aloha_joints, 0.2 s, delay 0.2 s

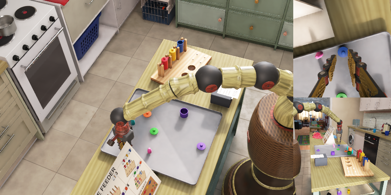R joints -10 55 17 47 0 60 135, 815 132 81, 0 0 -100, 81 -58 0, 30. Torso joints 249. Base. Camera 557 1011 1580, 9 -63 -77, -100 -6 -7
[-0.167, 0.966, 0.303, 0.821, -0.003, 1.045, 2.359, 0.23, 0.249, 0.000, 0.000, 0.000]

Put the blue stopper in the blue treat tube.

[-0.160, 1.017, 0.308, 0.797, 0.006, 1.013, 2.347, 0.23, 0.249, 0.000, 0.000, 0.000]
